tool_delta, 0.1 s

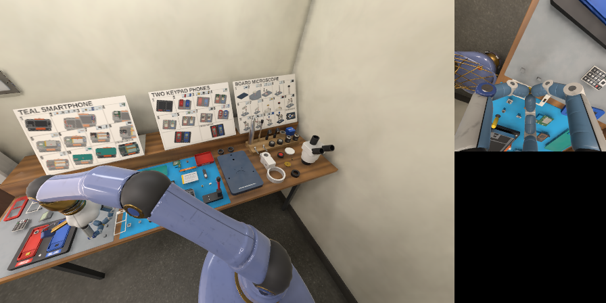R -476 603 225, 1 100 0, -33 0 94, 6, tips 0 -11 132, 9 5 132, -9 6 132. Base. Camera 648, 0 69 72, 100 0 0

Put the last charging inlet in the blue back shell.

R501500501500500500494t500501499i498499498m503499498 B499540500
